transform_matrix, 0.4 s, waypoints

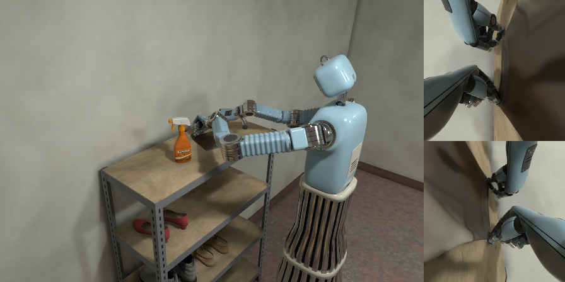R 654 0 1214, 29 -50 -82, 86 51 -1, 0, tips 17 79 126, 18 93 127, 6 63 78, -10 65 56, -22 63 50. L 698 164 1215, 46 46 -76, -71 70 0, 0, tips 15 -76 127, 20 -90 127, 7 -74 68, -10 -65 57, -22 -63 50. Camera -454 1358 2027, 58 -67 -46, -75 -66 1
right matrix: -0.425 0.857 0.291 0.654 0.699 0.515 -0.497 0.000 -0.575 -0.008 -0.818 1.214; gripper: 0.000; thumb: 0.017 0.079 0.126; index: 0.018 0.093 0.127; middle: 0.006 0.063 0.078; ring: -0.010 0.065 0.056; little: -0.022 0.063 0.050
left matrix: -0.532 -0.709 0.463 0.698 -0.536 0.705 0.465 0.164 -0.656 -0.001 -0.755 1.215; gripper: 0.000; thumb: 0.015 -0.076 0.127; index: 0.020 -0.090 0.127; middle: 0.007 -0.074 0.068; ring: -0.010 -0.065 0.057; little: -0.022 -0.063 0.050

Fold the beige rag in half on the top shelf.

right matrix: -0.348 0.910 0.226 0.627 0.769 0.415 -0.487 0.008 -0.537 0.005 -0.844 1.240; thumb: 0.017 0.091 0.122; index: 0.020 0.080 0.124; middle: 0.008 0.062 0.074; ring: -0.011 0.065 0.057; little: -0.021 0.063 0.050
left matrix: -0.554 -0.726 0.408 0.673 -0.586 0.688 0.428 0.172 -0.592 -0.002 -0.806 1.241; thumb: 0.017 -0.089 0.123; index: 0.021 -0.080 0.124; middle: 0.007 -0.070 0.067; ring: -0.010 -0.065 0.058; little: -0.021 -0.063 0.050
